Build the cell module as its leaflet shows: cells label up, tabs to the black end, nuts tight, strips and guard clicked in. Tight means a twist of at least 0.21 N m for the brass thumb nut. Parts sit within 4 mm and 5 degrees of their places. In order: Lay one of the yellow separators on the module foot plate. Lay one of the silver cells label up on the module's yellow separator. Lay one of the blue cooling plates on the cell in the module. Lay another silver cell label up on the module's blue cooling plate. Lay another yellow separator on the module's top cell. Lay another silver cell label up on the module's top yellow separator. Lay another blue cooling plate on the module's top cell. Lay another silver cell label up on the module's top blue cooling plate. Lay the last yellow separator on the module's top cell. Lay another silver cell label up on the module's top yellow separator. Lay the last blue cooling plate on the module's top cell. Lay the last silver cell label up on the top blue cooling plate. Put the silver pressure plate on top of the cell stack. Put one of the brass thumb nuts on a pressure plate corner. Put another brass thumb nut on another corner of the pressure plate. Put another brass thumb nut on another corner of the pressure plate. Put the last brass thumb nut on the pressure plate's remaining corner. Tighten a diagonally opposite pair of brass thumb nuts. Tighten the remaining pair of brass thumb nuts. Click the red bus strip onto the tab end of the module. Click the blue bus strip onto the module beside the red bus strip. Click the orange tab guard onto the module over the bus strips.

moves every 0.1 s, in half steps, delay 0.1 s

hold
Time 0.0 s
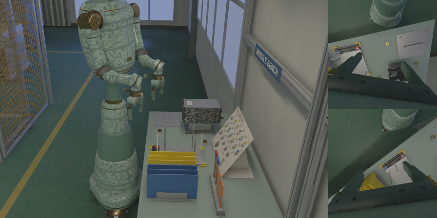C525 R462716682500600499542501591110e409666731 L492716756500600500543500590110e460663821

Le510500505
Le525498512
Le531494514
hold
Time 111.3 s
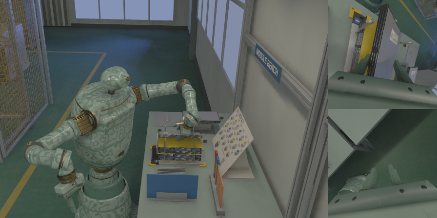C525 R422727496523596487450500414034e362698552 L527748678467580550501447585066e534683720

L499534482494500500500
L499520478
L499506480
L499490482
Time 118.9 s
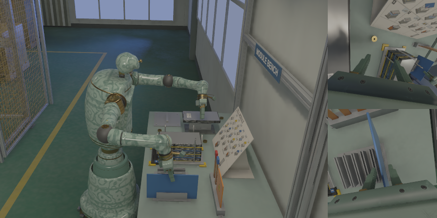C525 R518755584527596500500500400034e432701601 L569748738500586449500449414065e512707810

R500500500
L500498502
R500500498
hold
hold
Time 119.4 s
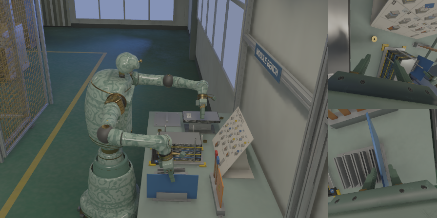C525 R518755584527596500500500400034e433701601 L569748738500586449500449414065e512707810

hold
R498498502500500500466 L503518510
L509538521
L510544527
R500494500 L508540529
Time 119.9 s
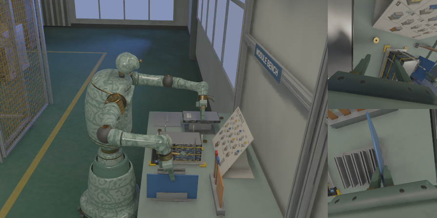C525 R518755584527596500500500400005e433701601 L570753741500586449500449414065e511710811

R500472498 L504524530
R500442504 L500508534
R502424526500500498500 L498498536
R505420550502500498500 L500498536
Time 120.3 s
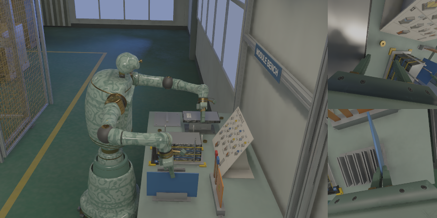C525 R518748585526597500500500400005e433701601 L571758747500586449500449414065e510712816

R507418575508500499500 L501492518502500500500
R509416581508500499500 L500482502
R511420581506500498500 L498464500500500498500
R511424583508500499500 L497454514496498498500
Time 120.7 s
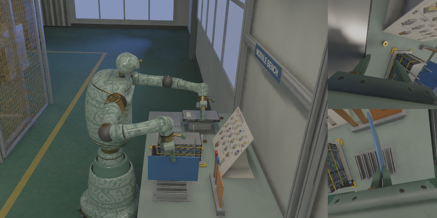C525 R519731600526597504499504400005e436698601 L571755750500586449500449414065e510710817

R512426591516498499500 L499462550486492493500
R518434597522498499500 L499478580477488490500
R523446606530500498500 L498490592471488488500
R525458608536500498500 L498496594471488488500
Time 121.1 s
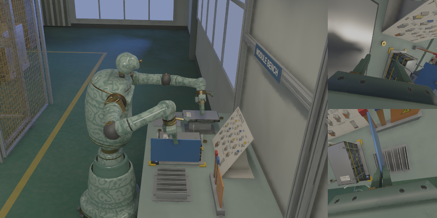C525 R523717620526595517500517402005e444695602 L571748762508579440502439421065e503713835

R525464608540498499500 L498496594471488488500
R525466610538498498500 L498494592471488488500
R521476612534500500500 L498496594471486488500
R515490611532500500500 L498498594471486488500
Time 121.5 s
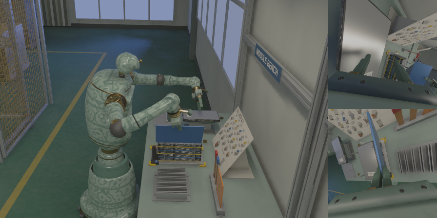C525 R528711644527586543500545411005e451694604 L571747782522563425502423436065e489721852

R509504609528498500500 L498504586467488488500
R505518605524498500500 L499516576463490490500
R504536592520500501500e508494501 L500536554456494495500
R501552574516500501500e506496502 L500554530452496499500
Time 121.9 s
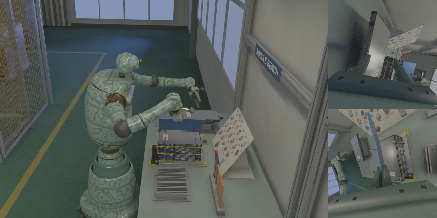C525 R531714667527576559500561421005e454695605 L570750800533540414500409458065e480730857

R499560548510498501500e502508500 L499558512454498499500
R498562526506498500500e502514500 L500552506462500500500
R497536512e500508500 L500528502476500500500
R496510504e500502500 L498510498
